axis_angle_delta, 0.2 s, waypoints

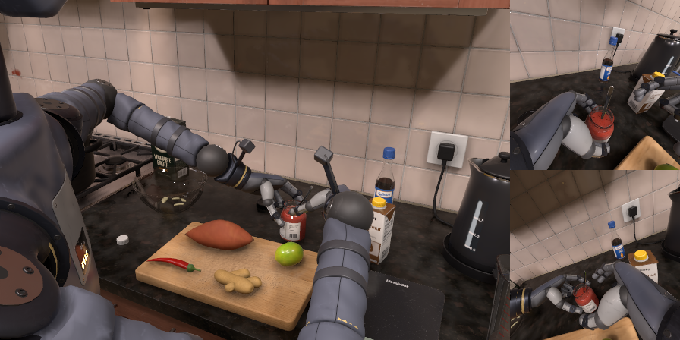R 544 215 124, -33 78 -52, 92 39 1, 72, tips 15 3 124, 24 90 125, 6 91 125, -10 40 66, -22 39 60. L 539 301 55, 35 -61 -71, -87 -50 0, 67, tips 15 -6 125, 24 -88 125, 7 -87 125, -10 -40 62, -21 -38 57. Camera 196 -504 541, 28 88 -39, 95 -30 0

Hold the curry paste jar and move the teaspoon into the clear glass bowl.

right position: 0.2 0.3 -2.6; rotation: 0.45 -0.17 -0.88 2.0; gripper: 7.2; thumb: 0.0 0.0 0.0; index: 0.0 0.0 0.0; middle: 0.0 0.0 0.0; ring: 0.0 0.0 0.0; little: 0.0 0.0 0.0
left position: 0.2 0.6 3.2; rotation: 0.30 0.79 0.54 2.3; gripper: 6.6; thumb: 0.0 0.0 0.0; index: 0.0 -0.1 0.0; middle: 0.0 0.0 0.0; ring: 0.0 0.0 0.2; little: 0.0 0.0 0.1
